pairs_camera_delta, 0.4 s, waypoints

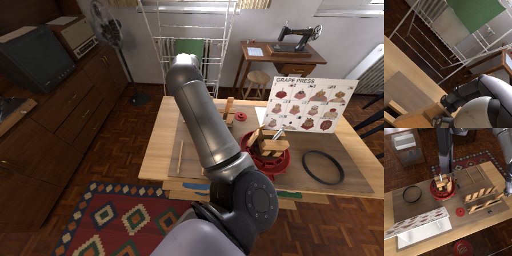R 2 -219 771, -4 71 71, 21 -69 70, 5, tips 13 31 104, 20 47 105, 6 48 105, -8 30 53. Base. Head -46 53. Camera 683, 0 -60 -80

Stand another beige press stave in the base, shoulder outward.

position x=+77 y=-1 z=-73 rotation rx=+2.9 ry=+20.6 rz=+28.2 grip=-5 thumb thumb_x=+1 thumb_y=+12 thumb_z=-4 index index_x=-1 index_y=-7 index_z=-3 middle middle_x=-1 middle_y=-6 middle_z=-3 ring ring_x=+0 ring_y=+0 ring_z=+0 | base forward=+0 left=+0 turn_left=+0.0
